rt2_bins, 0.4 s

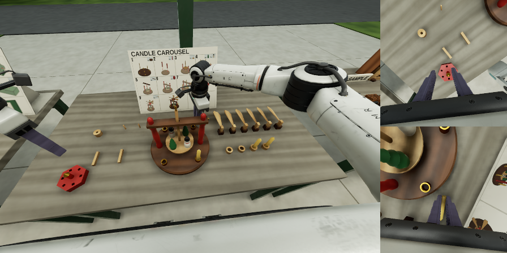R 565 -83 15, 0 1 -100, 98 20 0, 13. L 381 400 148, 0 0 -100, -49 -87 0, 46. Base. Head -6 52. Camera 145 -7 502, 62 -6 -78, -10 -100 0

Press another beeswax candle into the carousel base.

0 127 128 149 128 128 128 255 128 128 128 128 128 128 164 128 128 128 128 128
